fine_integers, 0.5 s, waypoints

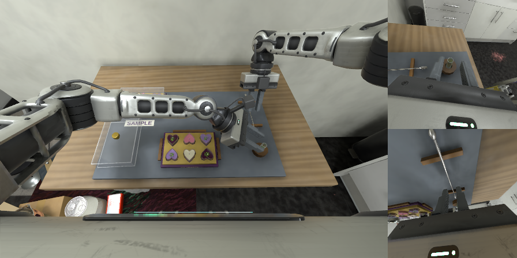R 465 -220 56, -50 -1 -87, 2 -100 0, 18. L 314 -198 75, -24 -84 -50, -96 27 0, 38. Base. Head 0 58. Camera 109 0 479, 53 0 -85, 0 -100 0
46548,-22020,5620,30272,245,-8118,1843,31450,-19777,7491,13191,-17459,7661,3827,0,0,0,-7,10126

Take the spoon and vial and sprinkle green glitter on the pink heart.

46550,-21994,5618,30265,251,-8102,1842,31397,-19935,7259,13212,-17472,7709,3827,4,2,2,-13,10121
